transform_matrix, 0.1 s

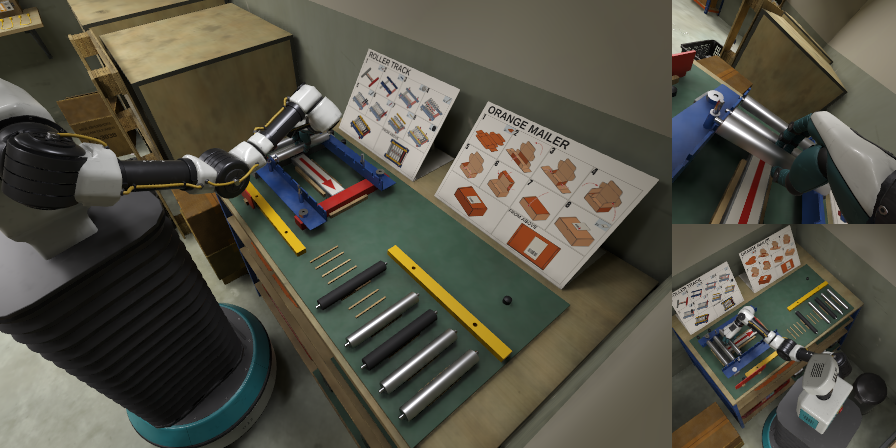R 637 -63 104, 7 21 -97, 23 95 22, 22, tips 14 29 124, 24 65 125, 7 65 126, -10 43 56, -22 42 51. Base. Camera 21 -831 757, 47 50 -73, 67 -74 -6
matrix: -0.971 0.230 0.067 0.637 0.239 0.947 0.213 -0.063 -0.015 0.223 -0.975 0.104; gripper: 0.022; thumb: 0.014 0.029 0.124; index: 0.024 0.065 0.125; middle: 0.007 0.065 0.126; ring: -0.010 0.043 0.056; little: -0.022 0.042 0.051
base: 0.000 0.000 0.000

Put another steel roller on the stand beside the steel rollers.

matrix: -0.971 0.229 0.069 0.637 0.239 0.948 0.212 -0.063 -0.017 0.223 -0.975 0.089; gripper: 0.007; thumb: 0.017 0.058 0.112; index: 0.022 0.051 0.120; middle: 0.006 0.049 0.119; ring: -0.011 0.042 0.057; little: -0.022 0.042 0.050
